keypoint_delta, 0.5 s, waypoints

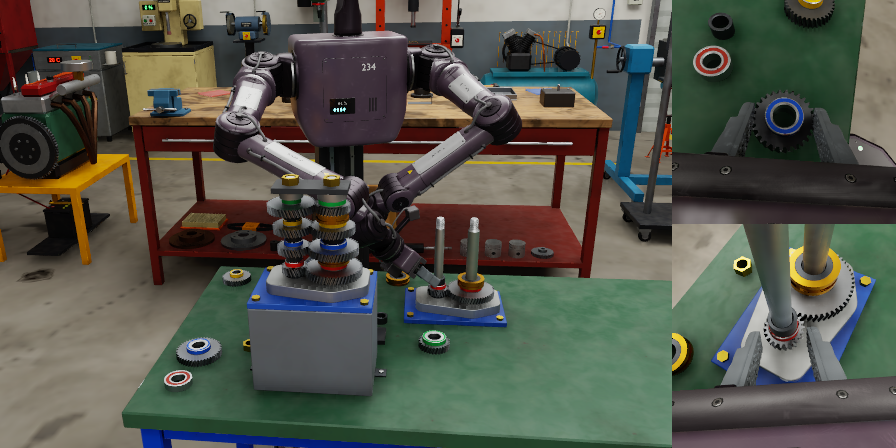R 188 632 1304, 66 68 31, 43 0 -90, 42. L -79 680 1467, -73 68 -5, -6 0 100, 54. Base. Camera 719, -1 36 93, 100 2 0

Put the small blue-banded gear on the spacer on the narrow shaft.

R360492508549494433498494421 L561381527493500439527500466 B500500500
